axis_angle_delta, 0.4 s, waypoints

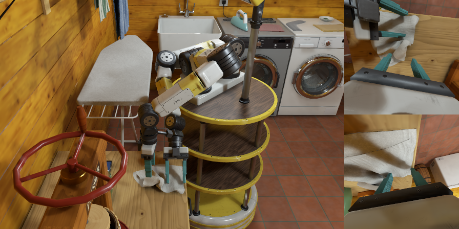R -166 535 21, -54 53 -66, -70 -71 0, 60. L -94 619 101, 0 -1 -100, -61 80 -1, 65. Camera -846 1279 986, 59 -61 -53, -72 -70 1

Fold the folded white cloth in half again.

right position: 0.1 0.0 -0.5; rotation: 0.42 -0.34 -0.84 0.1
left position: 0.3 -0.2 -0.3; rotation: 0.09 -0.04 -1.00 3.6
